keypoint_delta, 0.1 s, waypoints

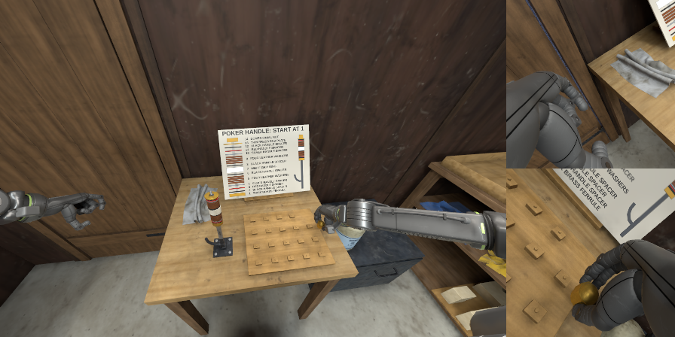R 255 556 363, 1 100 0, -24 1 97, 20, tips 12 23 104, 20 56 105, 5 56 105, -8 34 49, -18 34 44. L -458 420 299, 34 94 -2, -5 0 -100, 26, tips 13 -13 91, 13 -66 91, 6 -37 63, -8 -33 55, -18 -33 50. Base. Camera 621, 0 62 78, 100 0 0

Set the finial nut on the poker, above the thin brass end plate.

R421450500503500518493500482t501512497i499494499m500496499r499501499l500500499 L498501500503500505502500496t500499500i500500500m500500500r501500500l500500500 B500500500
